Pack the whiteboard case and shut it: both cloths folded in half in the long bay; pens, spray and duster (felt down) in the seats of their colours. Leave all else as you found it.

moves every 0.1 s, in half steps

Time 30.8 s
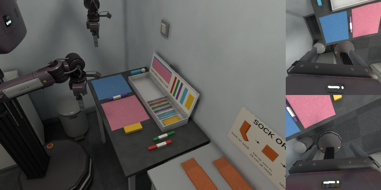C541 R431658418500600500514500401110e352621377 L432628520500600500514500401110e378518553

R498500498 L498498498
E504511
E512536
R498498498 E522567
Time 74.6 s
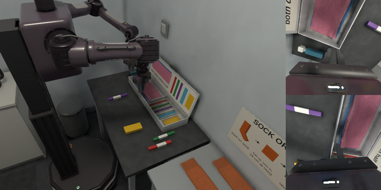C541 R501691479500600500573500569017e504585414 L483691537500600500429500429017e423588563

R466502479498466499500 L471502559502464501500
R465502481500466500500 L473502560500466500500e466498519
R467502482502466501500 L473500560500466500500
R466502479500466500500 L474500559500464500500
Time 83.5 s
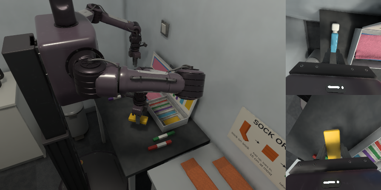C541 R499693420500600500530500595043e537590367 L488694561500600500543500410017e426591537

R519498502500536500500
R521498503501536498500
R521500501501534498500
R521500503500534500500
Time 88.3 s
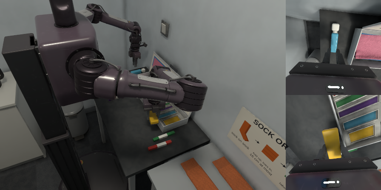C541 R518693424500600500599500514045e537594359 L488694561500600500543500410017e426591537

R522500504501536498500
R521498503501536498500
R521500503500534500500
R521500503502534501500
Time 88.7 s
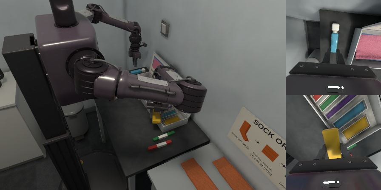C541 R523693425500600500599500486045e537595358 L488694561500600500543500410017e426591537

R521498503500536500500
R521498503500536500500
R520498505500534500500
R521500503500534500500
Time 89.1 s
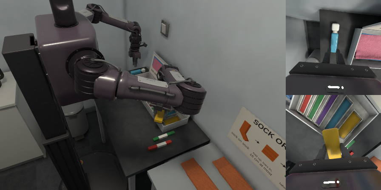C541 R528693426500600500592500460045e536597358 L488694561500600500543500410017e426591537

R521498503501536498500
R521498503501536498500e500500509
R521500503502534501500e501498507
R522498504502534501500
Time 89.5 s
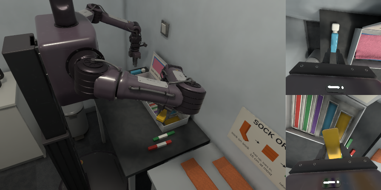C541 R533693428500600500577500436045e536597359 L488694561500600500543500410017e426591537

R522498504500536500500
R521498503500536500500
R521498503500534500500
R521500503500534500500
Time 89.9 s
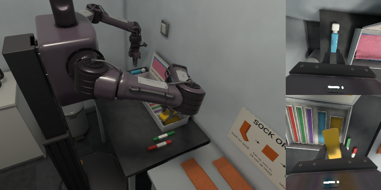C541 R538693429500600500557500418044e536598360 L488694561500600500543500410017e426591537

R518500504501532498500
R511502501501520498500
R503504499
R499504497
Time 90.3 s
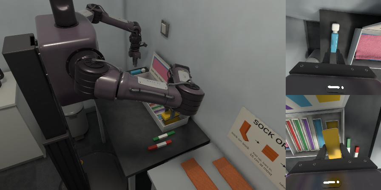C541 R541694430500600500543500410044e536600360 L488694561500600500543500410017e426591537

R499500497500500500500
hold
R499498497
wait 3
R498500495
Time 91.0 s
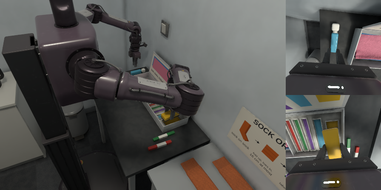C541 R541694430500600500543500410044e536600361 L488694561500600500543500410017e426591537

hold
hold
hold
R514508502496510498500 L504506500500498500531
R526520506491518496500 L510516503
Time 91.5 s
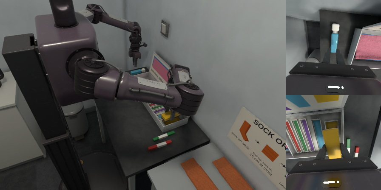C541 R542695430501600499540499408044e536600362 L489694561500600500544500410017e427591537

R520530505491512496500 L512520503500498500500
R508534502495504497500 L512520503
R502526496 L512516503503496499500
R500516496 L511516501
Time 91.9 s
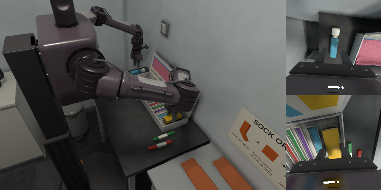C541 R545702431502600494535493407044e535603368 L492700563500600500546500411048e432594535

R499512497 L509516500500498500500
R498510499 L510520503500498500500
R497504501 L507524503
R496502503 L504526500501498498500
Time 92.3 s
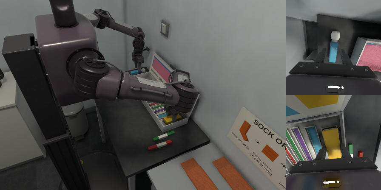C541 R545704431502600494535494407044e534605368 L494705564500600500547500412048e437597533

R497502501502500501500 L501528498
R498504499505500503500 L499526497
R500506496510500503500 L498516495
R500508496510500503500e501500485
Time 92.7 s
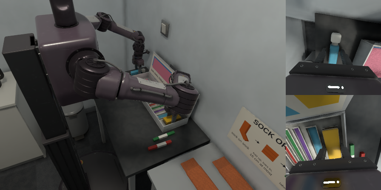C541 R545705432501600498535498406044e534606366 L495710564500600500547500412048e439601532

R500506496505500503500
hold
hold
hold
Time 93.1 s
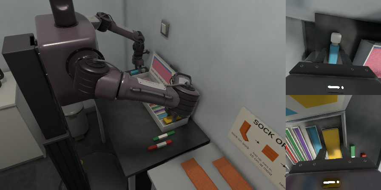C541 R545706431500600500536500407044e534605365 L494710564500600500548500412048e439601532

R500500496500502500510 L499496497500500500473
R500500496500500500504
hold
hold
hold
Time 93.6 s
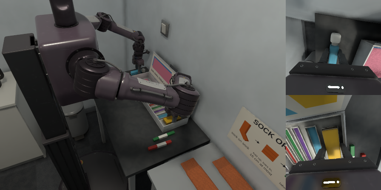C541 R545706431500600500536500407048e534605365 L495710564500600500547500412028e439601532

hold
L495494496
R496486498 L488480492
R496472498 L481460489500500500493
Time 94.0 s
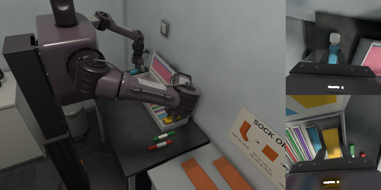C541 R545704431500600500536500407048e534605365 L493708563500600500547500412027e437600533

R499460497 L473438483502500501504
R496454494 L470428470e451458519
R490456484 L487436445500502500500
R481464466 L507456421
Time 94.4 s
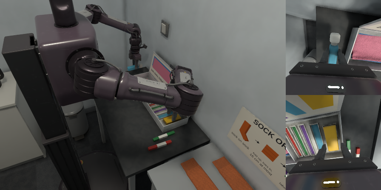C541 R543695429500600500536500407048e536601361 L489694554501600501547500412027e425592537

R470480443 L524476407
R458496425 L534492405
R451502417e489494426 L538500403499502502500
R451500417e485490424 L539498404
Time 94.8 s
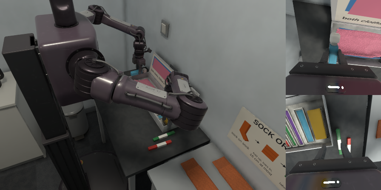C541 R534694413500600500536500407048e534599346 L498693533500600500546501411027e429592536

R450500419e479492423 L537498405e553506487
R450502419e474494425 L536500406498502499500e553506486
R456500426500498500500e473492432 L539498405
R460500434 L539498405
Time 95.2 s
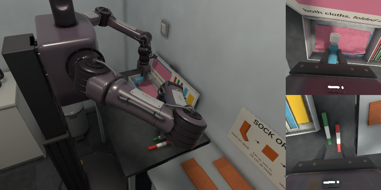C541 R524694396500600500536500407048e528597329 L506693512500600500546500411027e440594533

R469500450 L539498405
R479500465 L538500407500502500500
R489500481 L538500407
L538498407e566510454
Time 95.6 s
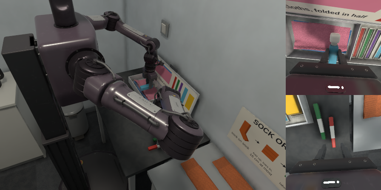C541 R521694389500600500536500407048e524596321 L515693491500600500545500411027e453597525

L536498406e566506450
L535498408501502498500
L535498408
R497498501 L538498407
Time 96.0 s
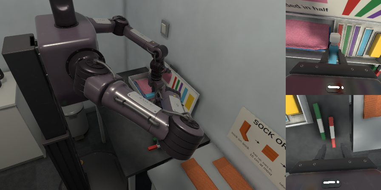C541 R521694389500600500536500407048e524597321 L524693471500600500544500410027e467599514

L538498407
L537498409500502500500
L535498413e547502420
L530498419e538498425
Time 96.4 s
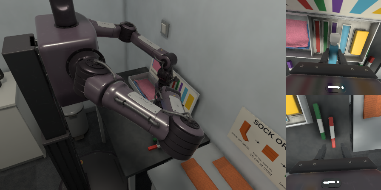C541 R521694389500600500536500407048e524597321 L533693450500600501543501410027e478601497

L523498438
L516498457
L509502477
L501506494498502499500
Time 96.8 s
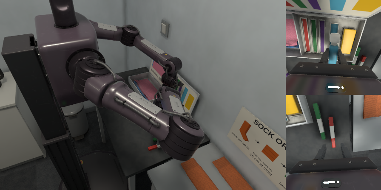C541 R521694389500600500536500407048e524597321 L536694442500600500543501410027e483601486

hold
hold
hold
hold
hold
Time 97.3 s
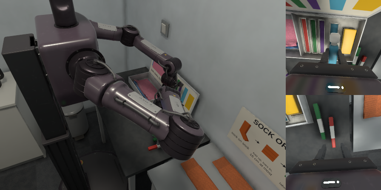C541 R521694389500600500536500407048e524597321 L536694442500600500542500409027e482602487

hold
R496498503 L496498505
R496498505
hold
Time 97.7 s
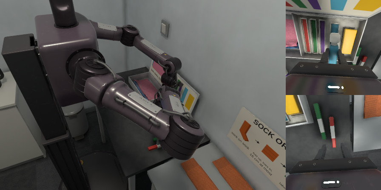C541 R520694390500600500536500407048e525597322 L536694442500600500542500409027e482602487

hold
hold
R505512503500500500486 L507502508504498502500
R513528506 L517508515509498504500
R518540509 L521514517511500505500
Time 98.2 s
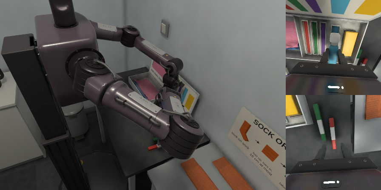C541 R522697390500600500536500407048e525598323 L538695444498600503543504410027e484602483

R522546510500498500500 L519518516512500503500
R517542510 L511522510510500503500
R512534508 L500522504506500501500
R505528504 L496518503
